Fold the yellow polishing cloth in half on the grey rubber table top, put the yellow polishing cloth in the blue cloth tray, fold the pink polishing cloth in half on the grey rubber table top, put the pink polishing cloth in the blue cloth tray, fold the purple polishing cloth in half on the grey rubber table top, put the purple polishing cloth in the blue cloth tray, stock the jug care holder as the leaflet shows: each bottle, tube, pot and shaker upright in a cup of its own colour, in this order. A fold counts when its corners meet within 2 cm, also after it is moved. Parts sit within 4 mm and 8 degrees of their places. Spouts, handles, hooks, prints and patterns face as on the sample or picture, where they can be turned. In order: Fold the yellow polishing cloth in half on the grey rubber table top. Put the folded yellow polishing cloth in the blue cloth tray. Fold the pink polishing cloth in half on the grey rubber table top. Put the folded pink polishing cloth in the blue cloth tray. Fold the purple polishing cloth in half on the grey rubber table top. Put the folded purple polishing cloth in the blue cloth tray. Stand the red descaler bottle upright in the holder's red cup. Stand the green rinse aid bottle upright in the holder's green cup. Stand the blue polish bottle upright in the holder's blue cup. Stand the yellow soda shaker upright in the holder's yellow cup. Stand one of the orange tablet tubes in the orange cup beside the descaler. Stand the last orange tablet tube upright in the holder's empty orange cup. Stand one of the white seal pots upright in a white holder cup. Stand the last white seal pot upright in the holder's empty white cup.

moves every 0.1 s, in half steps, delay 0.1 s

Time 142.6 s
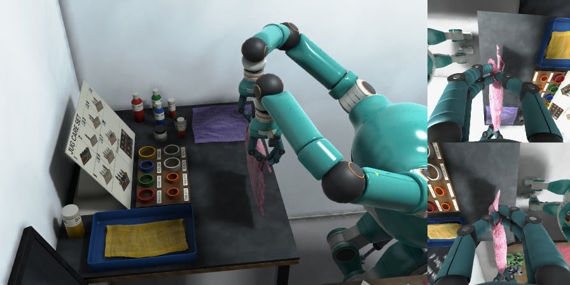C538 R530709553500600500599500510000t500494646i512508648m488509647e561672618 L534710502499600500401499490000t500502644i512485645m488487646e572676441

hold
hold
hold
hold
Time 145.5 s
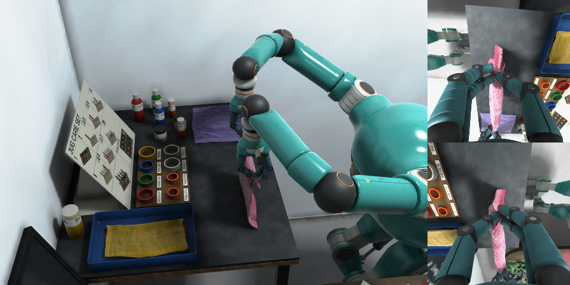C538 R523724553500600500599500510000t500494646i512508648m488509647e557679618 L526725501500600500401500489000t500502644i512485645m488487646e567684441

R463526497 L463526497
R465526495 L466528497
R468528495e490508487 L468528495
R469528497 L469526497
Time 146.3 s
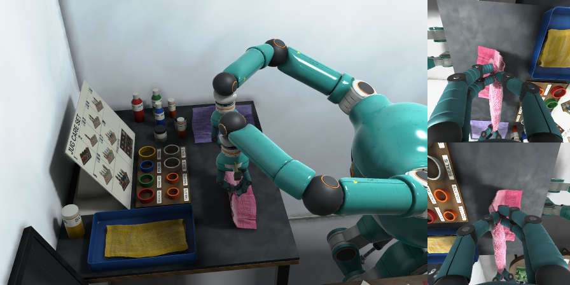C538 R507737551500600500599500510000t500494646i512508648m488509647e551685611 L511738499501600500401501489000t500502644i512485645m488487646e562692447

R472528497 L470526495
R472526497 L472526497
R472526497 L472526497
R476522498 L476522498
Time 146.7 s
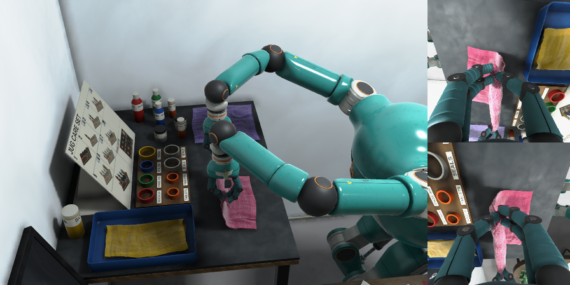C538 R502742551500600500599500510000t500494646i512508648m488509647e549688609 L505743498501600500401501489000t500502644i512485645m488487646e560694449

R482518498 L482518498
R487512498 L487512498
R490508498 L492508500
R494504500 L494504500
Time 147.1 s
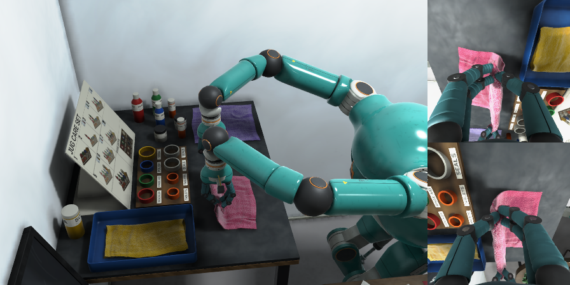C538 R497746550500600500599500510000t500494646i512508648m488509647e547691606 L501747498501600500401501489000t500502644i512485645m488487646e559697452

hold
hold
hold
hold
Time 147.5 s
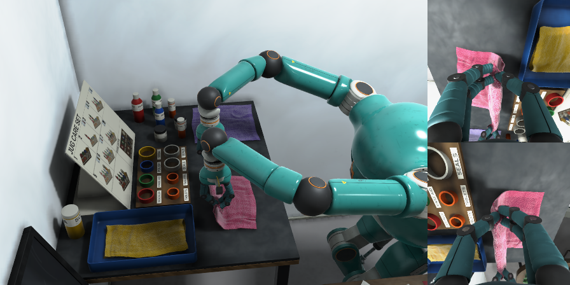C538 R497747550500600500599500510000t500494646i512508648m488509647e547691606 L500748498500600500401500489000t500502644i512485645m488487646e558697452

hold
L500500500
R500504500 L497504500
R500508500 L497508500
R500512500 L494514500
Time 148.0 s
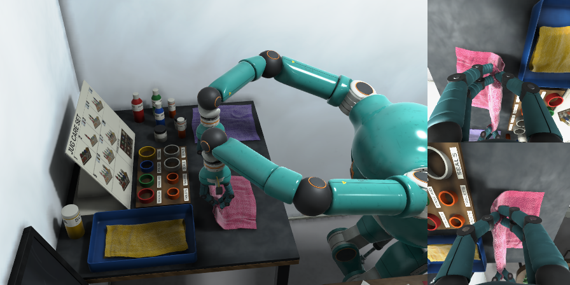C538 R497748550500600500599500510000t500494646i512508648m488509647e547691606 L500749498500600500401500489000t500502644i512485645m488487646e558698452

R503514500 L493518501
R504518499 L494522500501502501500
R506520500 L497524500
R508520500 L500524500
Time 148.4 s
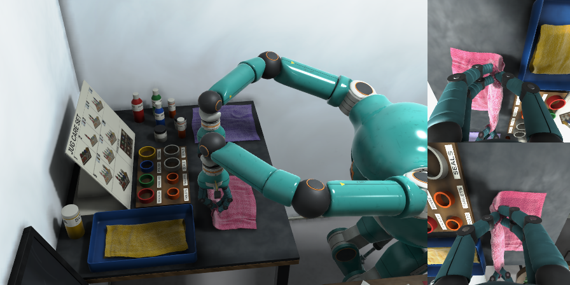C538 R497751550500600500599500510000t500494646i512508648m488509647e547693606 L498753498500600500401500490000t500502644i512485645m488487646e558699452

R514518500 L504520501
R520516500 L511516500
R525514503 L518516499
R528514503 L523516500
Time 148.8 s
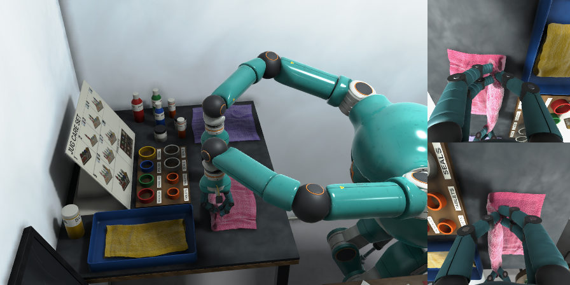C538 R501755550500600500599500510000t500494646i512508648m488509647e547694609 L500757498500600500401500490000t500502644i512485645m488487646e558702451

R531514503 L525514503
R532512502500500497500 L525510503
R531512503e508492514 L525510503
R532512502 L525510500e506498483
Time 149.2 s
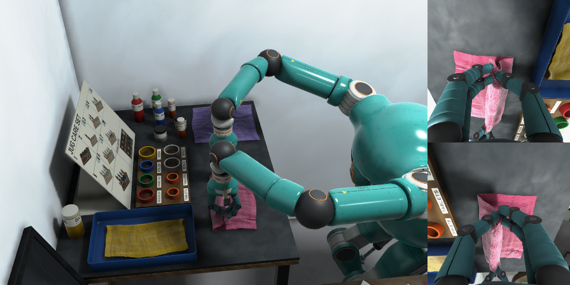C538 R508758551500600500599500510000t500494646i512508648m488509647e548694613 L506760499499600500401499490000t500502644i512485645m488487646e559702446

R532510502 L527510502e506494486
R534510503 L528508503
R535512505 L530510502500500497500
R534508503 L528506503
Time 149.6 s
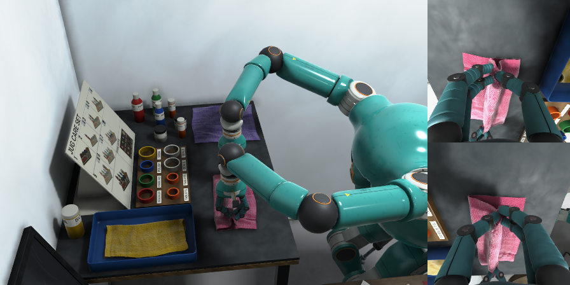C538 R515761552501600500599500510000t500494646i512508648m488509647e550693616 L512762499500600500401500490000t500502644i512485645m488487646e560702443

R530512502 L527508502
R524514502 L521510502
R516514502 L516512502
R507518502 L506516500
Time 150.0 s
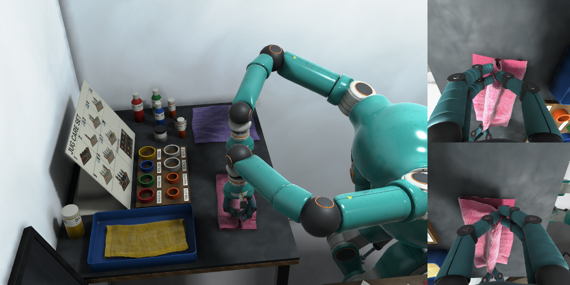C538 R521763552500600500599500510000t500494646i512508648m488509647e551693619 L517764500500600500401500490000t500502644i512485645m488487646e562702440

R501522501 L500520500
R497522500 L497522500
R496520499 L494518500
R494516500 L494514500
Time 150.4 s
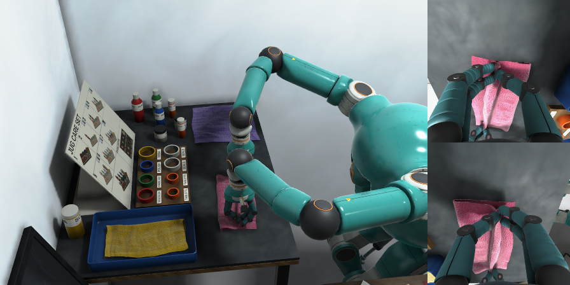C538 R521768552501600500599499510000t500494646i512508648m488509647e550695619 L517768500500600500401500490000t500502644i512485645m488487646e561704440

R494510500 L497512500
L499508499
R499502499
hold
